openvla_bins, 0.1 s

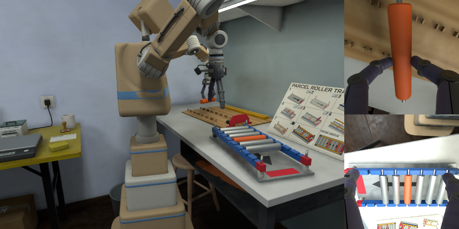R 174 -52 937, 3 97 25, -16 -24 96, 126, tips 0 -74 146, 0 74 147. L 250 -110 1647, 1 96 27, 74 18 -65, 24, tips 0 21 146, 0 -20 146. Base. Camera 428, -3 -97 -24

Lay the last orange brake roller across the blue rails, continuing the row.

128 128 128 128 128 128 255 128 128 128 128 128 128 128 127 126 128 105 124 19 128 128 128 128 128 128 128 128 128
